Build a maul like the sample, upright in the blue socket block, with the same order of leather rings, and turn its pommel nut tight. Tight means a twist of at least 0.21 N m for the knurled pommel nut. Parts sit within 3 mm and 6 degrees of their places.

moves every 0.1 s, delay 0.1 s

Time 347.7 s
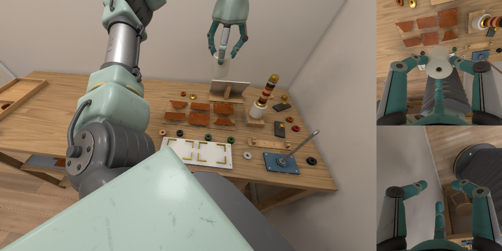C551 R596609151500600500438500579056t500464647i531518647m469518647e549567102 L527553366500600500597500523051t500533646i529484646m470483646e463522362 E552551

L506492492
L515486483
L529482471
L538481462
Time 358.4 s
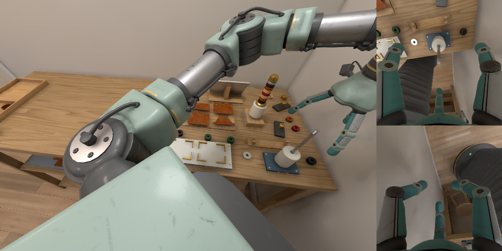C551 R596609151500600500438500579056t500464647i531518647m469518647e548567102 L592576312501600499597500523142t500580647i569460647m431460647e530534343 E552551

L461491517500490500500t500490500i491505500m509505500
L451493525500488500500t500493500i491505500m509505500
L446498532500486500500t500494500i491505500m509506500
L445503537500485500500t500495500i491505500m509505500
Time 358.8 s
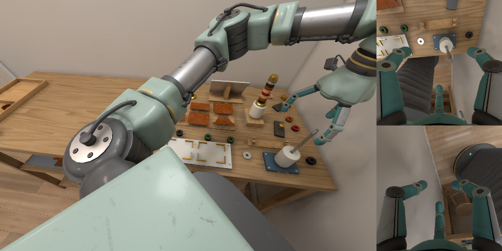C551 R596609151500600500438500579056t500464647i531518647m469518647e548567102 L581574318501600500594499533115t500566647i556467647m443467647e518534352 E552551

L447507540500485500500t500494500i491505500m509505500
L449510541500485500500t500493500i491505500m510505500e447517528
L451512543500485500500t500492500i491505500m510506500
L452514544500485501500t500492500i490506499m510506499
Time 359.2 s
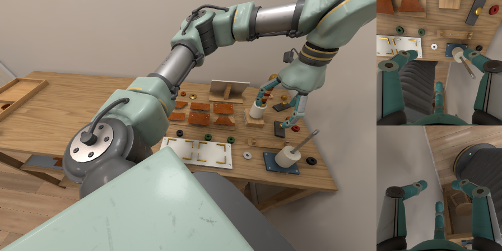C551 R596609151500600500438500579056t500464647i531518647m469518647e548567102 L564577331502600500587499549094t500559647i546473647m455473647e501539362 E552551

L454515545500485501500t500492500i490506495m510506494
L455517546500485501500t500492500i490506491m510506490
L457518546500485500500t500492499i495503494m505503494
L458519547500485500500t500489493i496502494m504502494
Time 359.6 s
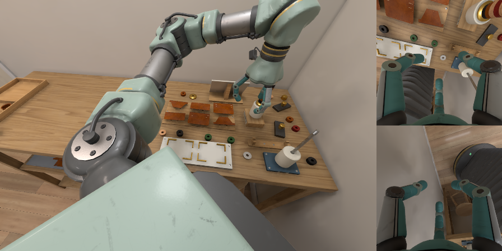C551 R596609151500600500438500579056t500464647i531518647m469518647e548567102 L550582345501600500578499563067t500549647i533481641m468481640e483543367 E552551

L459520547500485500500t500488490i497502495m502501496
L460522548500485500500t500490493i499501500m501501500
L461522548501485500500t500494500i493504496m507504496
L462524548501485500500t500502502i499500498m501501498
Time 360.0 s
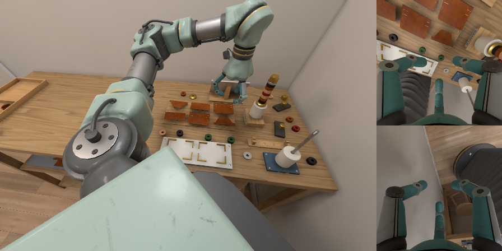C551 R596609151500600500438500579056t500464647i531518647m469518647e549567102 L537589361501600500566500575054t500535638i530483637m470482637e467548368 E552551

L463524548501485500500t500500497i500500498m500500498
L464526549500485500500t500497497i498501499m502501499
L466526549500485500500t500492496i491505496m508505497
L467527550500485501500t500499497i501499500m499499500
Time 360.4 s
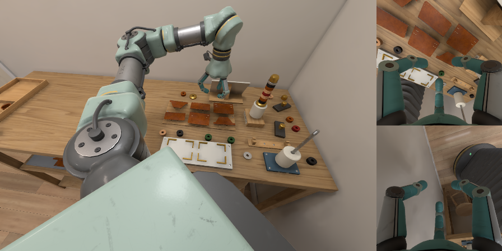C551 R596609151500600500438500579056t500464647i531518647m469518647e549567102 L525597377501600500552499585048t500534637i527484635m473484634e455552367 E552551

L469528550501485501500t500502498i504498501m496498501
L471530550501485500500
L473532550501485500500
L476533550501485500500
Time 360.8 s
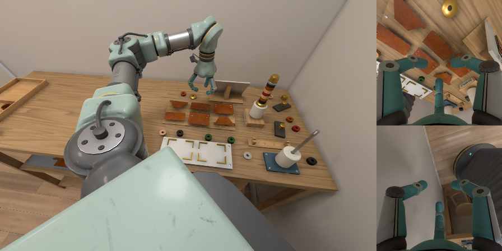C551 R596609151500600500438500579056t500464647i531518647m469518647e549567102 L515607393500600500537500593051t500534635i529483635m471484634e450555366 E552551

L479534550501485500500
L482535548501485500500
L487534544500486500500
L491532537500488500500
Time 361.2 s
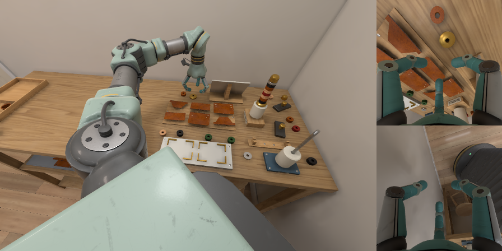C551 R596609151500600500438500579056t500464647i531518647m469518647e549567102 L509619409500600500521500598052t500534635i529483635m471483635e454560366 E552551

L496527524501492500500
L498521512
L499512503
hold
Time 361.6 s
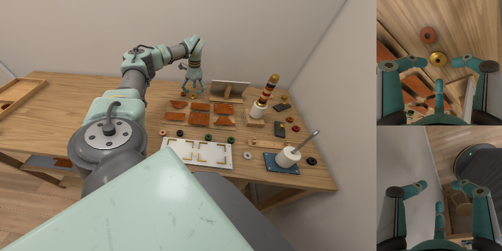C551 R596609151500600500438500579056t500464647i531518647m469518647e549567101 L507628417500600500512500599052t500534635i529483635m471483635e458563366 E552551

hold
hold
hold
hold
L500499499
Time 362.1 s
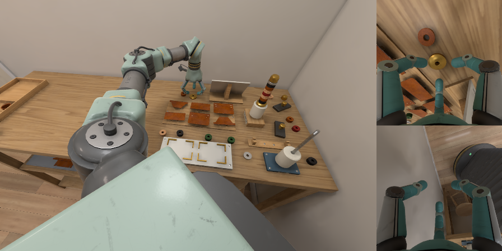C551 R596609151500600500438500579056t500464647i531518647m469518647e549567102 L507629417500600501512499599052t500534635i529483635m471483635e458564366 E552551

hold
L501498498
hold
hold
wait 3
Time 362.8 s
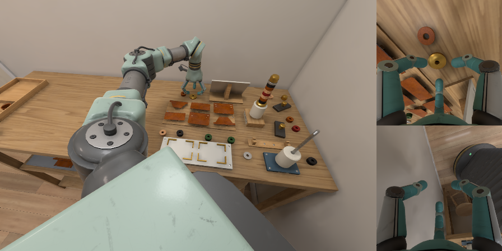C551 R596609151500600500438500579056t500464647i531518647m469518647e549567102 L508629417500600501512499599052t500534635i529483635m471483635e458564367 E552551

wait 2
L497503498499500500500
L496509496
L496517496
L497523497
L498521498
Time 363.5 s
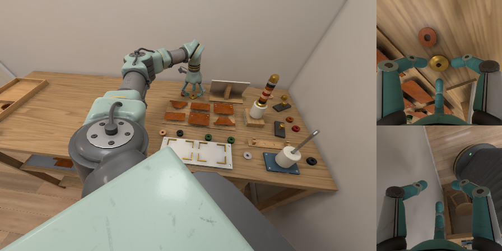C551 R596609151500600500438500579056t500464647i531518647m469518647e549567102 L507633416500600500512500599052t500534635i529483635m471483635e458566366 E552551

L499516499
hold
L500502499t500499499
hold
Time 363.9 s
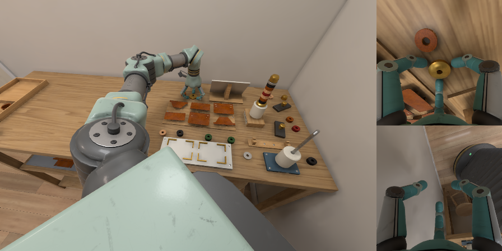C551 R596609151500600500438500579056t500464647i531518647m469518647e549567102 L507637417500600500512500599052t500534634i529483634m471483634e458568366 E552551

hold
Lt500496499i496502499m504502499
Lt500495499i495503499
L500502500t500496499m504502499
Lm504502499
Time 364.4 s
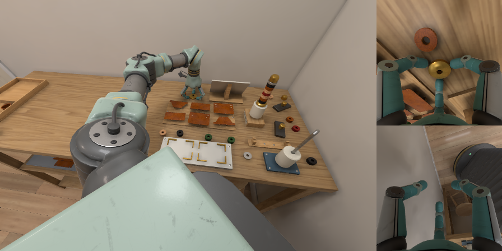C551 R596609151500600500438500579056t500464647i531518647m469518647e549567102 L507637416500600500512500599044t500530633i526485633m474485633e459568366 E552551

Lt500504501i495502500m505503500
Lm501500500
Lt500501500i496502498m504502498
Lt500495499i493504496m507504496
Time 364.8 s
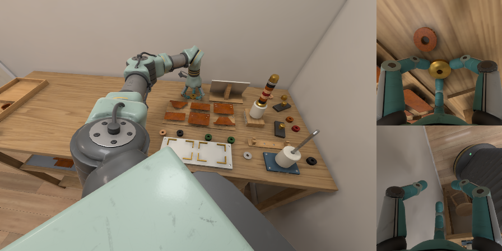C551 R596609151500600500438500579056t500464647i531518647m469518647e549567102 L507637416500600500512500599041t500531633i523487633m476486633e459568366 E552551

Lt500492497i490506493m511506493
Lm510506495
Lt500491497i489506495m511506495
Lt500491497
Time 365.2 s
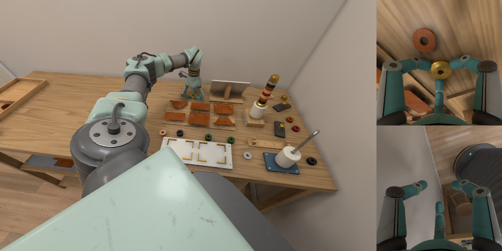C551 R596609151500600500438500579056t500464647i531518647m469518647e549567102 L507638417500600500512500599038t500530632i522488631m478487631e459568366 E552551

hold
hold
hold
hold
hold
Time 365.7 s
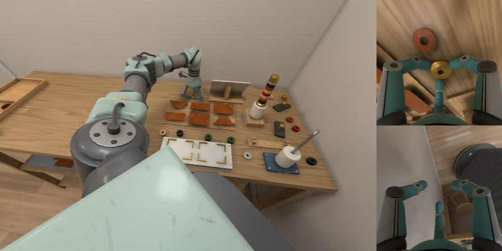C551 R596609151500600500438500579056t500464647i531518647m469518647e549567102 L507638417500600500512500599038t500529632i522488632m478487632e459568366 E552551

hold
L499487498
L499473496
L501458484
L505451470
L509450456
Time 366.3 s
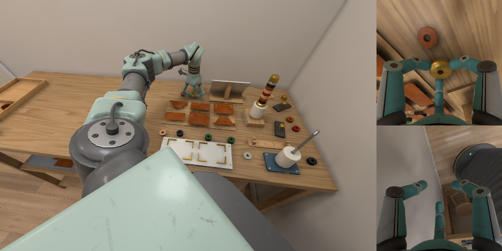C551 R596609151500600500438500579056t500464647i531518647m469518647e549567101 L507630414500600500512500599037t500529633i522487632m478487632e455563366 E552551

L514452449
L519455447
L523458447
L526460447
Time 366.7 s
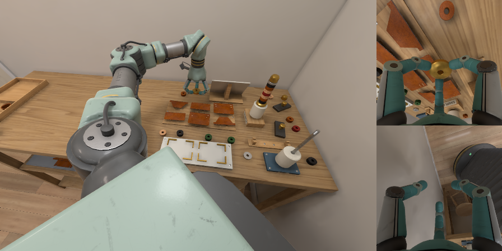C551 R596609151500600500438500579056t500464647i531518647m469518647e549567102 L512615399500600500512499599037t500529633i522487632m478487632e450558366 E552551

L528461447
L530463447
L532464447
L533466448
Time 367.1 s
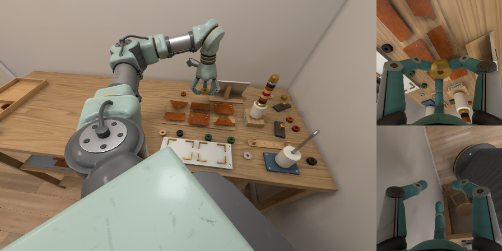C551 R596609151500600500438500579056t500464647i531518647m469518647e549567102 L521603382500600500512500599037t500529633i522487632m478487632e455554367 E552551

L535466448
L536468449
L537469449
L539470449t500492496m512506494
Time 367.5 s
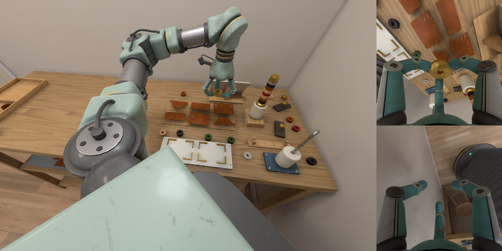C551 R596609151500600500438500579056t500464647i531518647m469518647e549567102 L533592365500600500512500599037t500529633i522487632m478487632e467550368 E552551

L540471449
L541472449
L542473450
L543474451
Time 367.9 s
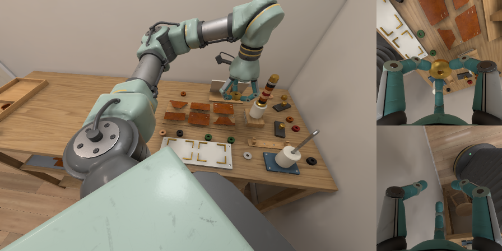C551 R596609151500600500438500579056t500464647i531518647m469518647e549567102 L546583349500600500512500599037t500529633i522487632m478487632e485546367 E552551

L544476452
L546478452
L547480453
L549482454
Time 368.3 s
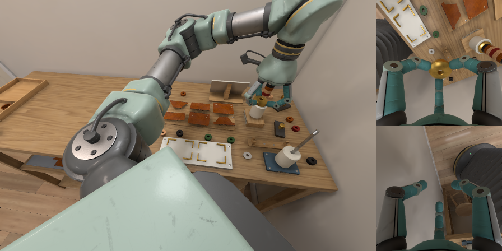C551 R596609151500600500438500579056t500464647i531518647m469518647e548567102 L561576333500600500512500599037t500529633i522487632m478487632e504540361 E552551

L550484456
L552487458
L553491461
L551497467
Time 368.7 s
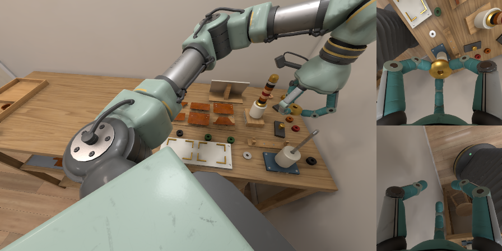C551 R596609151500600500438500579056t500464647i531518647m469518647e548567102 L578571319499600500512500599037t500529633i522487632m478487632e523535350 E552551

L546502474
L534505484
L522506491
L510505497
